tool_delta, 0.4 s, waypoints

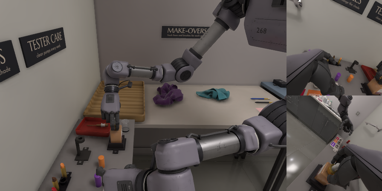R -112 461 674, 0 100 0, 7 0 -100, 34, tips 15 22 124, 23 71 126, 5 71 125, -11 40 66, -27 37 59. L -74 428 392, -22 57 79, 96 0 27, 46, tips 15 -4 124, 24 -88 126, 5 -43 74, -11 -40 66, -27 -38 59. Base. Camera 574, 1 43 90, 100 -2 0

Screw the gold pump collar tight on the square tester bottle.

R501500500500500511486t500505500i499492500m500492500r500500500l500500500 L500500500500500500501t500500500i500500500m500500499r500500500l500500500 B500500500
